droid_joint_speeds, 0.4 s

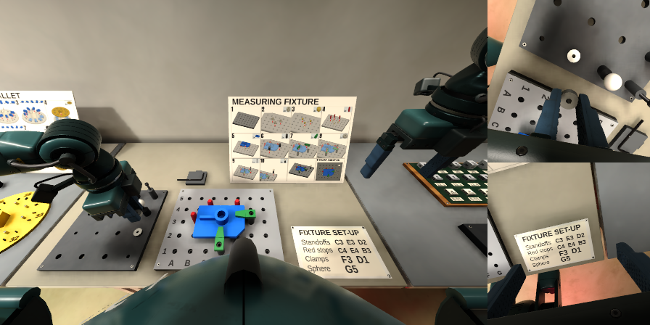R joints 111 75 -86 125 -71 106 -127, 332 -306 242, 0 0 -100, 0 -100 0, 110. L joints 112 72 -114 136 -87 84 -13, 313 264 117, 1 1 -100, 97 25 1, 19. Torso joints 397. Base. Head 0 44. Camera 111 0 478, 72 0 -69, 0 -100 0

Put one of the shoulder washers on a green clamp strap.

[0.00, 0.00, 0.00, 0.00, 0.00, 0.00, 0.00, 0.00, -0.07, -0.93, 0.12, -0.12, 0.14, -0.24, 0.51, 1.00, -0.002, 0.000, 0.000, 0.000, 0.00, 0.00]
